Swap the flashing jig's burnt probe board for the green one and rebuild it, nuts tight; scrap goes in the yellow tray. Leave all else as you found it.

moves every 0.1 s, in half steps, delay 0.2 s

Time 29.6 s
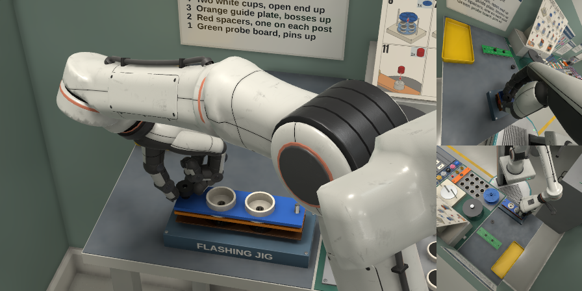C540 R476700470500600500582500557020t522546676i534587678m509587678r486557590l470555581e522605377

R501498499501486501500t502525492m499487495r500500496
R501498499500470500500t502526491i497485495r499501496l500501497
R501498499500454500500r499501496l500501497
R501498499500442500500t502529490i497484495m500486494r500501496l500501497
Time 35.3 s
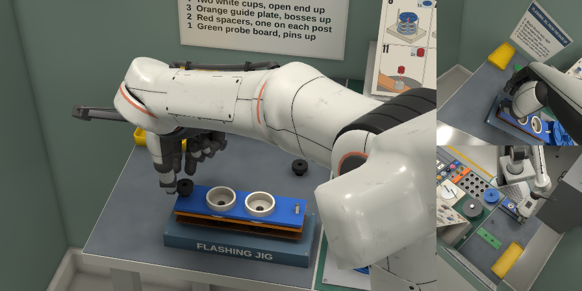C540 R476699473500600500522500598035t530540677i534595678m509596678r486557594l470556585e537599364

R518500555t493505499
R482498552t498508498
R451498533t503510498
R442498496t509508499
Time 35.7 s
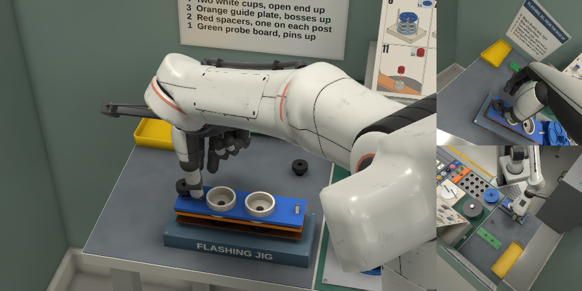C540 R483700481500600499522501598044t515530677i534595678m509596678r486557594l470556585e535600368

R452500460t512500501
R484502442t508493502
R523502443t503490503
R531502460t498490502
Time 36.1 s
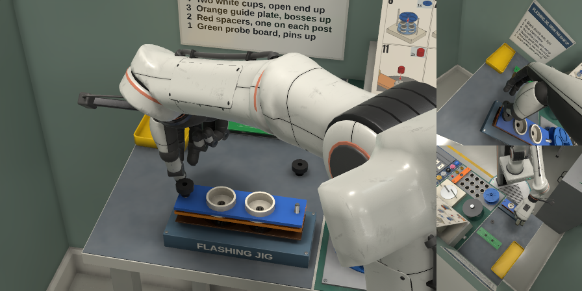C540 R473699477500600500521500598029t526546675i534595678m509596678r486557594l470556585e533600368

R518502482t493492502
Rt493496501
Rt497500500
Rt498503500
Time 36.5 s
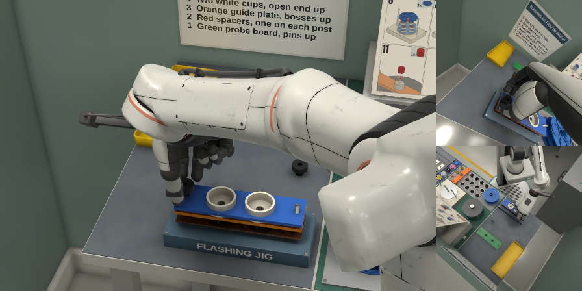C540 R477699472500600500522500598039t524535677i534595678m509596678r486557594l470556585e537599364

R518498507t500503499
R544498518
R540498537t499503499
R516498555t499507499
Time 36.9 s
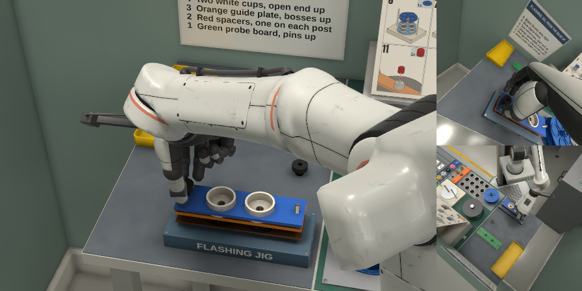C540 R479700473500600500522500598041t522533678i534595678m509596678r486557594l470556585e538599363

R482498552t501508499
R452500531t505507500
R445498493t505502500
R458500460t504497501
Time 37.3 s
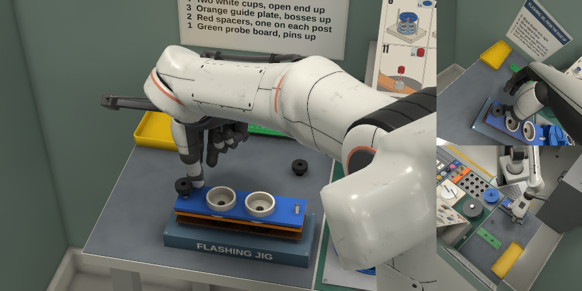C540 R480699483500600499521501598032t518542676i534595678m509596678r486557594l470556585e533601371

R490500445t501495501
R523498446t500495501
R547498470t498496500
R559498503t495499500
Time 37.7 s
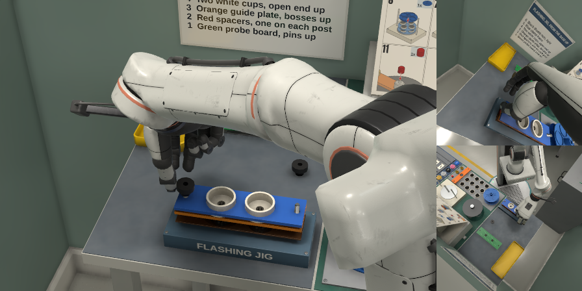C540 R474699475500600500522500598034t526540677i534595678m509596678r486557594l470556585e535600365

R544498535t496501499
R517498557t498505499
R480500551t501504499
R452498531t503503500
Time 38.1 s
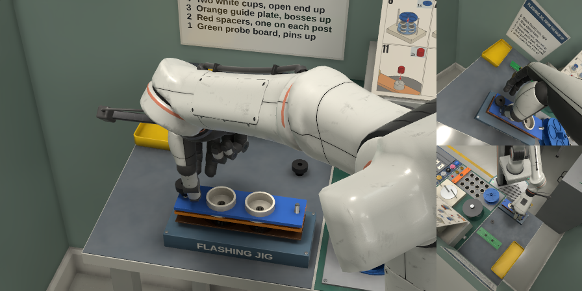C540 R483699477500600500521500598039t518535677i534595678m509596678r486557594l470556585e537600366

R446498494t505500501
R456500462t505495502
R487500445
R523500446t500494501
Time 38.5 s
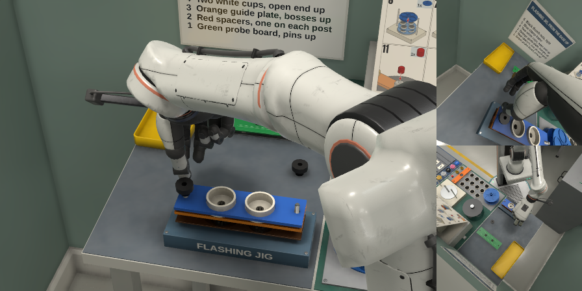C540 R474699481500600499521501598030t522544676i534595678m509596678r486557594l470556585e532601370

R530498456t499496500
R516498473t497499500
R501496487t498501500
hold
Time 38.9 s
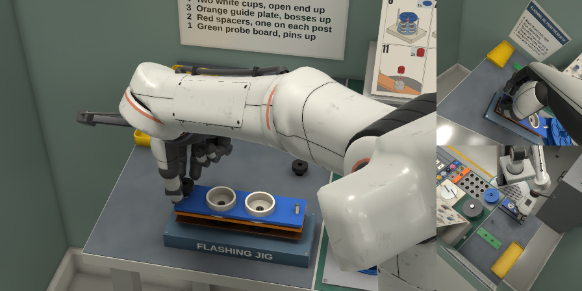C540 R477699471500600500522500598038t523536677i534595678m509596678r486557594l470556585e537599363

hold
hold
hold
Rt500503500i500498500m500498500
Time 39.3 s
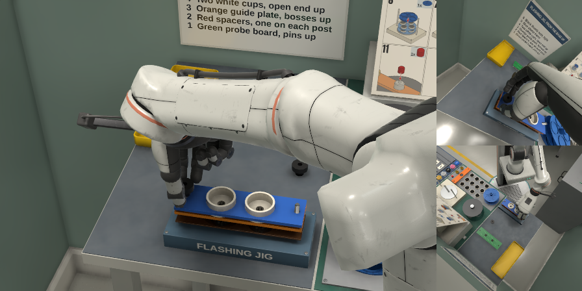C540 R476699470500600500522500598037t522537677i534595678m509596678r486557594l470556585e537599363

Rt500507500i500494500m500494500
Ri500494500
Rt499506500i500493500m500494500
Rt499506500i500494500m500494500
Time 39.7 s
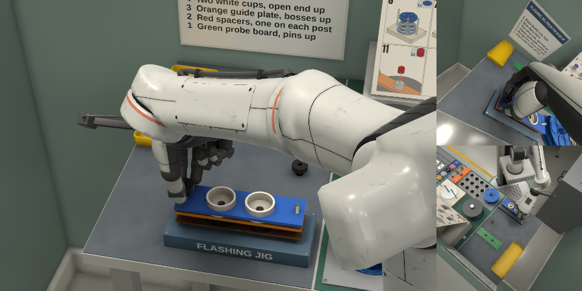C540 R476699470500600500522500598026t522543677i534590678m509591678r486557594l470556585e537599363

Rt500501500i499493500m500498500
R501500499t501505498i499497499m500498499
Rt501511496i499496498m500496497r500500497l500500498
Rt501514496m500494497r500500496l501500496
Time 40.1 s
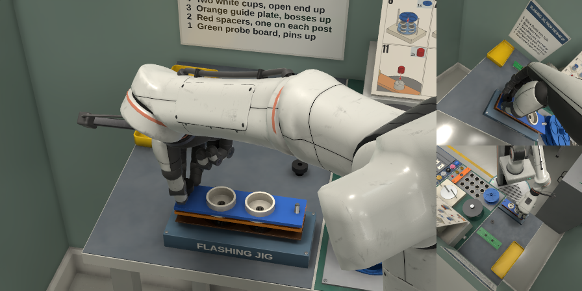C540 R476699470500600500522500598022t521544677i534585679m509588679r486557594l470556585e537599363

R501494499t501512497i499495498r500500496
R501490499r500500496l501501496
R501490499i499494498r500500496l501501496
Rt501512497r500500496
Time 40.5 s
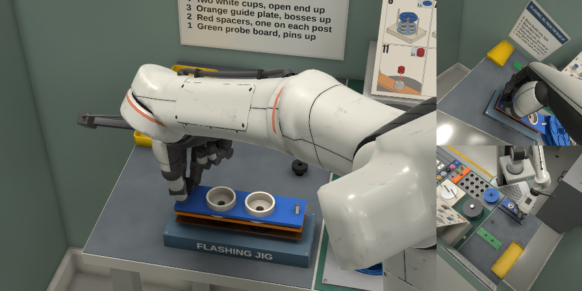C540 R477698470500600500522500598020t521545677i534586678m509588678r486557589l470556580e538599362

Rr499501496l500501497
Rr499501496l500501497
R500498500t501513497r500501496l500501497
R501484501r500501496l500501497
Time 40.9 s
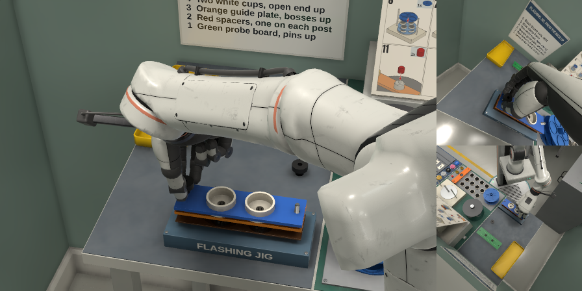C540 R477698470500600500522500598020t521546677i534586678m509588678r486558584l470558576e538599362

R503472503i498494498m499493497
R506476514r499502498l500501498
R511492531t502514496i499493498
R518512552m500493498r499502499
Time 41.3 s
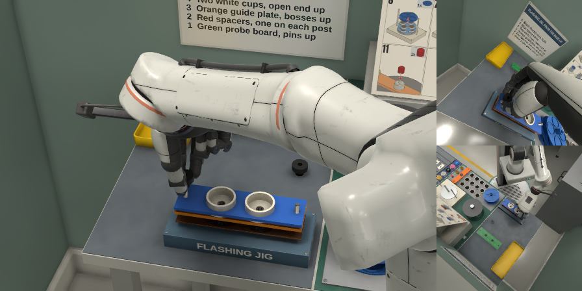C540 R477693472500600500522500598020t521546677i533586678m509588678r486559580l469559573e538599362

R526524571
R530534583t502515496r500502499
R534536593m500492497
R533536595i498492498
